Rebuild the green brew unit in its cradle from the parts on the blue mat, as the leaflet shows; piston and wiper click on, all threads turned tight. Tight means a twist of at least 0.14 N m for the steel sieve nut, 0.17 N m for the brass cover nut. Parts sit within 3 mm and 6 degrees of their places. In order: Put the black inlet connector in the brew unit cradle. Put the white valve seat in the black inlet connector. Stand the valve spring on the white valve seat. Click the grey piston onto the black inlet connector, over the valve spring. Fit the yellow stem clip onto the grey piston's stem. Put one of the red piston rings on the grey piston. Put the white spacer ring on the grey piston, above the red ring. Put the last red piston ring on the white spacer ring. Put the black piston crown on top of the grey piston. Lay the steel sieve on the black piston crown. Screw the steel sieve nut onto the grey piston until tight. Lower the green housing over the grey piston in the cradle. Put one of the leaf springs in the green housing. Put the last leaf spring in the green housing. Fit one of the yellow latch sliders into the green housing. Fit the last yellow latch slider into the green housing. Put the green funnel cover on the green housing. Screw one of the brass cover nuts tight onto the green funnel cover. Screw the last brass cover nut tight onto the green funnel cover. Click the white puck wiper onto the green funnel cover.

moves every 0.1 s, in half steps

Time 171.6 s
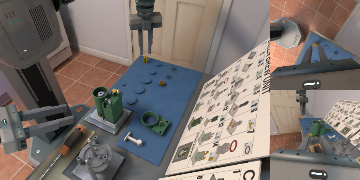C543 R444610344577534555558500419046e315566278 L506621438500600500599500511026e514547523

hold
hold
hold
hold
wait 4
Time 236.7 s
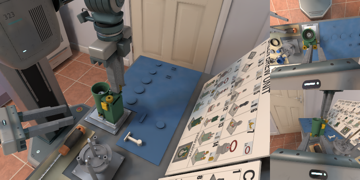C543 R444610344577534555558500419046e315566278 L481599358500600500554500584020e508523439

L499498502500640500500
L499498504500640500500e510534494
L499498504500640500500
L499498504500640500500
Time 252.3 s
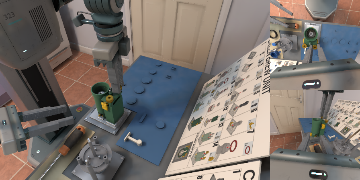C543 R444610344577534555558500419046e315566278 L481600359501600500536500593020e505516439

L499498502500640500500e518542497
L499498502500640500500
L499498502500640500500
L499498502500640500500
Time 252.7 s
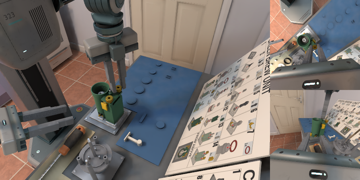C543 R444610344577534555558500419046e315566278 L481600358501600500592500539020e507523439

L499498502500640500500
L501498504500640500500e512534495
L499498504500640500500
L499498504500640500500
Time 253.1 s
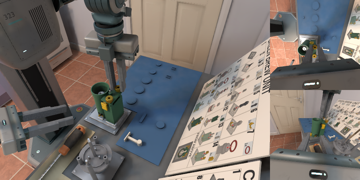C543 R444610344577534555558500419046e315566278 L481600358500600500592500460020e510529439

L499498504500642500500
L499498502500642500500
L499498502500640500500e504528493
L499498502500640500500
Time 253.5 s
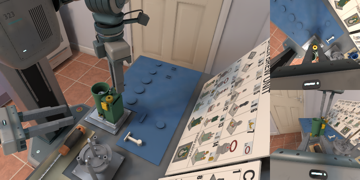C543 R444610344577534555558500419046e315566278 L481600358500600500543500410020e511535438

L499496502501640498500
L499496502501640498500
L499496504500640500500
L499498504500640500500
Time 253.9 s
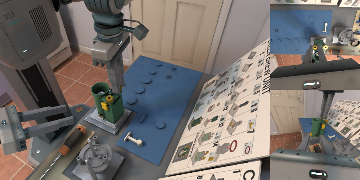C543 R444610344577534555558500419046e315566278 L481600358500600500465500406020e512539438

L499496504500640500500e503520497
L499496504500640500500
L499496504500640500500
L499496502500634500500
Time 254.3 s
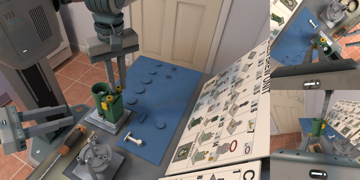C543 R444610344577534555558500419046e315566278 L481600358500600500408500460020e512542437

L499496502500596500500
L499496502500552500510
L499496504498518499507
hold
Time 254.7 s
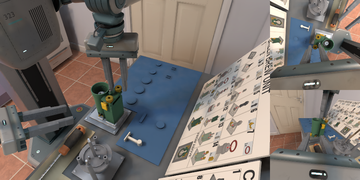C543 R444610344577534555558500419046e315566278 L481600358500600500401500512027e513544437

hold
L499498502500500500500
L499486502
L499474502500492500500
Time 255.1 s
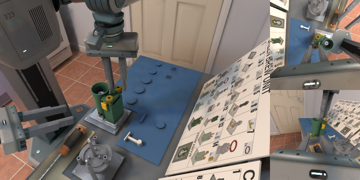C543 R444610344577534555558500419046e315566278 L481600358500600500401500512027e513544437

L499474504500456500500
L499482504500412500500e494474498
L499494504500378500500e495472503
L499496502500364500500
